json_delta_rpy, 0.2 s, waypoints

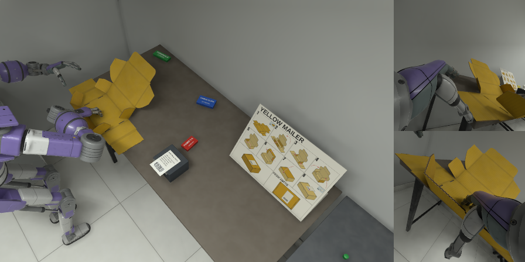R 392 -5 804, 7 2 -100, 98 20 8, 96, tips 15 -20 118, 21 113 120, 4 121 119, -13 115 117. L 468 306 850, 26 -88 -39, -87 -4 -48, 96, tips 15 12 123, 21 -106 124, 4 -106 126, -13 -107 122. Base. Camera 206 -1082 2026, 38 45 -81, 76 -65 0

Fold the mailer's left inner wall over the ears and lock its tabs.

{"right": {"position": {"x": -4.1, "y": -3.3, "z": -11.3}, "rotation": {"roll": -0.9, "pitch": 3.6, "yaw": -0.3}, "thumb": {"thumb_x": 0.3, "thumb_y": 0.4, "thumb_z": 0.4}, "index": {"index_x": 0.5, "index_y": 0.4, "index_z": 0.0}, "middle": {"middle_x": -1.0, "middle_y": -26.0, "middle_z": 6.0}}, "left": {"position": {"x": -0.1, "y": -1.9, "z": -26.3}, "rotation": {"roll": -2.8, "pitch": 0.7, "yaw": 7.5}, "thumb": {"thumb_x": -0.1, "thumb_y": 0.1, "thumb_z": 0.0}, "index": {"index_x": 0.0, "index_y": 0.7, "index_z": 0.5}, "middle": {"middle_x": 0.1, "middle_y": 0.7, "middle_z": 0.0}, "ring": {"ring_x": 0.0, "ring_y": 0.1, "ring_z": 0.0}}, "base": {"forward": 0.1, "left": -0.1, "turn_left": 0.0}}
